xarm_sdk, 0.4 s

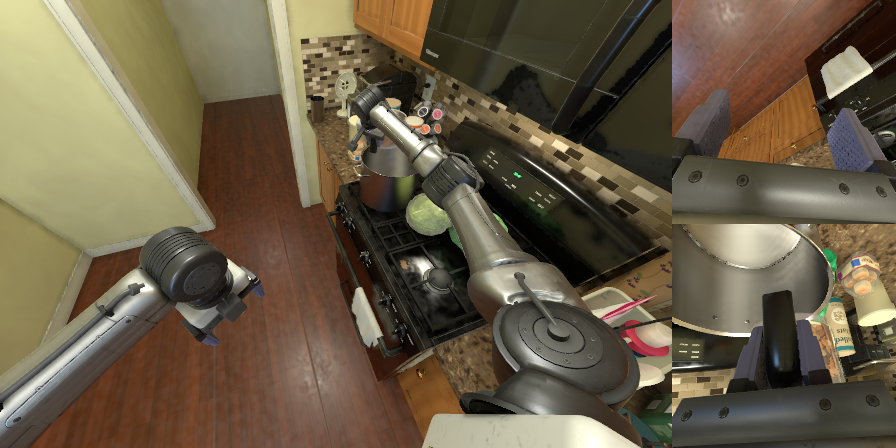R 526 -754 1228, 1 -50 -87, 100 2 0, 26. L 444 -71 1232, 0 0 -100, 0 -100 0, 94. Base. Head -54 50. Camera 205 -63 1657, 37 -52 -77, -81 -58 0
right.set_servo_cartesian([525.6, -754.0, 1228.1, -179.7, 30.0, 91.3])
right.set_gripper_position(234)
left.set_servo_cartesian([444.1, -71.1, 1231.9, -180.0, 0.0, 0.0])
left.set_gripper_position(850)
base.move(0.0, 0.0, 0.0)
head.move(-54.4, 50.3)

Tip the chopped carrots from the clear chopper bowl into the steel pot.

right.set_servo_cartesian([524.8, -753.1, 1228.4, -179.7, 30.6, 91.3])
right.set_gripper_position(1)
left.set_servo_cartesian([443.2, -70.4, 1231.6, -180.0, 0.0, 0.0])
base.move(5.0, -3.5, 0.0)
